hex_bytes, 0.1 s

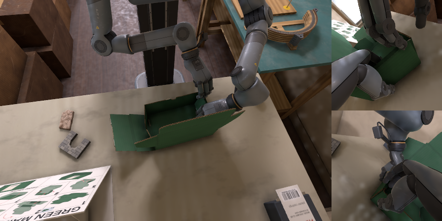R 145 628 426, 8 98 -16, 46 -17 -87, 39, tips 17 19 123, 26 74 124, 6 74 125, -15 75 121. L 169 696 329, -7 100 -2, 98 7 18, 28, tips 17 -26 124, 26 -71 125, 6 -70 123, -15 -71 121. Base. Camera 1520, 1 89 46, 100 -1 0

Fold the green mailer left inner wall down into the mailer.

7F77F880D8008008008E9800800800800800800800800800800800800800800800800800800C32800800800800800800800819809800817800800800800
